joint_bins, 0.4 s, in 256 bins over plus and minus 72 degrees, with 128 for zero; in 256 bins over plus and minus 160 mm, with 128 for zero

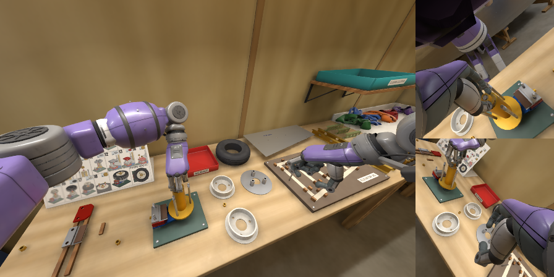R joints 92 84 -63 122 98 -61 -8, 420 -264 1067, 0 1 -100, 71 71 0, 20, tips 17 23 106, 17 71 107, 6 43 74, -10 40 66. L joints 108 27 -89 74 119 -106 -117, 456 107 1004, 0 0 -100, 98 20 0, 13, tips 14 -33 124, 24 -61 126, 5 -60 125, -10 -43 55. Torso joints 464. Base. Head 1 33. Camera 160 1 1372, 84 2 -54, 2 -100 0

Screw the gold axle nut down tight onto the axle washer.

128 128 128 128 128 128 128 53 128 128 128 128 128 128 128 128 128 128 128 128 124 146 132 143 133 158 173 54 128 133 129 129 123 129 128 123 129 128 129 128 129 128 128 128 128 128
